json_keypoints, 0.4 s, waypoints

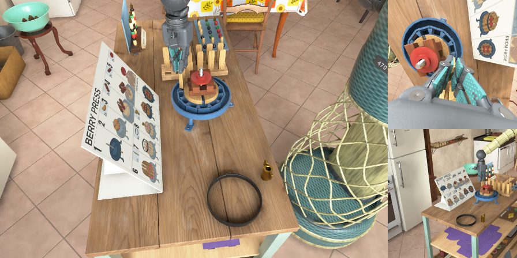R 729 -285 193, 0 0 -100, 74 -67 0, 8. Base. Camera 909 414 726, -19 -61 -77, -95 32 -1
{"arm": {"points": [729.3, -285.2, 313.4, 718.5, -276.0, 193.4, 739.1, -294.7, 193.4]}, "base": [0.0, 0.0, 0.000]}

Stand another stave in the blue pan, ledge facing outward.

{"arm": {"points": [729.0, -285.5, 302.4, 721.2, -279.1, 182.4, 736.0, -292.5, 182.4]}}
